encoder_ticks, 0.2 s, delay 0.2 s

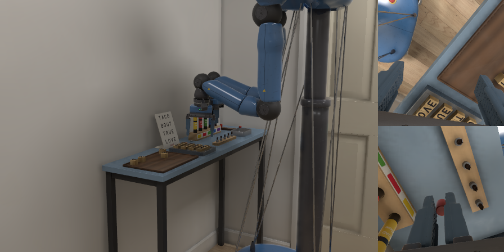R joints 18 -4 113 -1 -110 -79, 384 -315 109, -3 0 -100, -87 49 2, 14. L joints -19 -9 121 0 -110 -61, 364 118 131, 5 -1 -100, 98 17 4, 94. Torso joints 765. Base. Camera -67 2035 531, 24 -95 -18, -97 -24 0
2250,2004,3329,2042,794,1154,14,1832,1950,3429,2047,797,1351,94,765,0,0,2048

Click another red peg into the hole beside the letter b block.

2033,2031,3260,2050,842,1289,0,1832,1950,3429,2047,797,1351,94,765,0,0,2048
